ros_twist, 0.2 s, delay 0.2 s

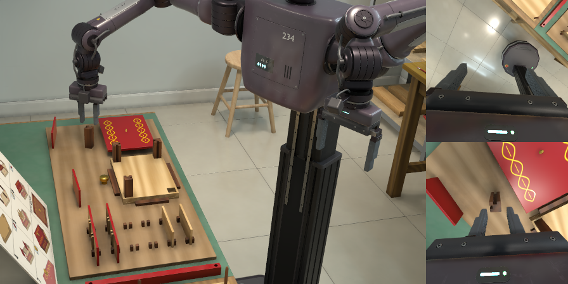R 303 -590 116, 0 0 -100, -52 86 0, 35. L 361 362 425, 0 0 -100, 0 -100 0, 110. Base. Camera 1466 938 1103, -67 -57 -48, -67 74 6

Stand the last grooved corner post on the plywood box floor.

right_twist: {linear: {x: 0.001, y: -0.002, z: -0.001}, angular: {x: 0.01, y: 0.00, z: -0.02}}
right_gripper: {position: 0.035}
left_twist: {linear: {x: 0.000, y: 0.000, z: 0.000}, angular: {x: 0.00, y: 0.00, z: 0.00}}
left_gripper: {position: 0.110}
cmd_vel: {linear: {x: 0.000, y: 0.000}, angular: {z: 0.00}}
